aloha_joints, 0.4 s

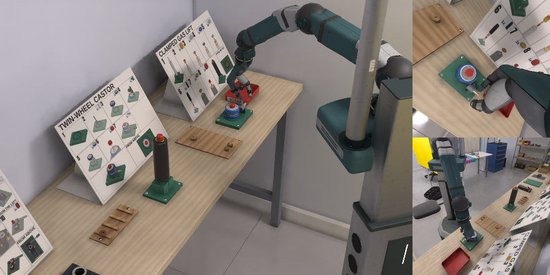R joints -22 75 54 42 -27, 653 242 89, -27 -40 -88, 61 64 -47, 13, tips 15 27 124, 15 67 125, 7 43 73. Torso joints 782. Base. Camera -1292 923 1374, 78 -21 -59, -27 -96 -1
[-0.390, 1.303, 0.943, 0.727, -0.463, 0.14, 0.015, 0.027, 0.124, 0.015, 0.067, 0.125, 0.007, 0.043, 0.073, 0.782, 0.000, 0.000, 0.000]

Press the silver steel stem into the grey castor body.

[-0.390, 1.096, 1.203, 0.679, -0.461, 0.14, 0.016, 0.026, 0.124, 0.015, 0.067, 0.125, 0.006, 0.044, 0.075, 0.782, 0.000, 0.000, 0.000]
